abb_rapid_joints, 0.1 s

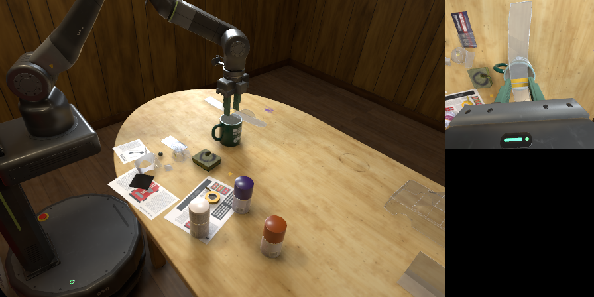R joints 28 52 65 0 64 53, 565 -348 133, 0 0 -100, 99 14 0, 36. Torso joints 416. Camera -54 -1039 680, 51 60 -61, 78 -63 3
MoveAbsJ [28.4,51.8,64.6,0.0,63.5,53.5], vmax, fine, tool0;
g_MoveTo 36.0;
Set_torso [416.2];

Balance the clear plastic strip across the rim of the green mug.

MoveAbsJ [28.5,52.4,64.8,0.0,62.6,53.4], vmax, fine, tool0;
g_MoveTo 34.2;
